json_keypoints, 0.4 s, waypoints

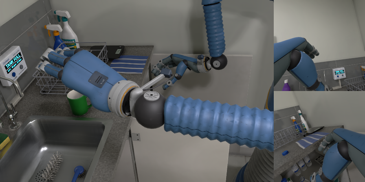R 701 -139 874, 75 33 -57, 52 -83 20, 100, tips 26 12 198, 37 138 200, 7 138 200, -22 139 194. L 847 498 1283, 61 -60 -52, -67 -3 -74, 154, tips 26 17 196, 37 -167 198, 7 -168 200, -22 -169 194. Camera 489 1186 1719, 21 -80 -56, -98 -19 -10
{"right": {"points": [611.8, -178.8, 942.5, 670.2, -88.9, 861.9, 732.8, -188.3, 885.3], "thumb": [26.4, 12.2, 198.2], "index": [36.8, 137.8, 199.6], "middle": [7.2, 138.0, 199.6], "ring": [-21.9, 138.7, 193.7]}, "left": {"points": [774.6, 569.4, 1345.5, 789.2, 495.3, 1218.1, 905.3, 499.7, 1347.1], "thumb": [26.5, 17.3, 196.4], "index": [37.1, -167.1, 198.5], "middle": [7.0, -167.7, 199.5], "ring": [-22.0, -168.6, 193.6]}}

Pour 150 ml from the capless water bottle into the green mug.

{"right": {"points": [595.2, -152.1, 837.8, 674.5, -51.6, 797.8, 726.0, -159.5, 808.9], "thumb": [25.7, 11.9, 198.1], "index": [36.8, 138.0, 199.6], "middle": [7.1, 137.3, 199.5], "ring": [-21.9, 139.0, 193.7]}, "left": {"points": [825.9, 577.3, 1345.3, 844.3, 531.3, 1205.8, 949.4, 495.7, 1339.3]}}
